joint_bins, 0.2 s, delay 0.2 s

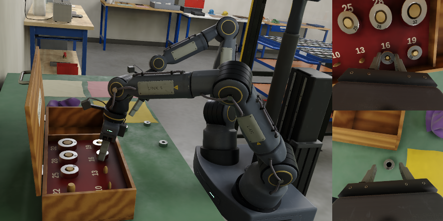R joints -26 -4 -41 120 -8 31 -30, 422 -308 91, 50 14 -85, 25 -97 -1, 65. L joints -19 43 11 74 -31 64 24, 567 26 85, 20 -5 -98, -24 -97 0, 36. Torso joints 424. Base. Camera 715 956 616, -32 -88 -37, -95 29 12

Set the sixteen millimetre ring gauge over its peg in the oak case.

128 128 128 128 128 128 128 150 128 128 128 129 128 127 128 66 128 128 128 128
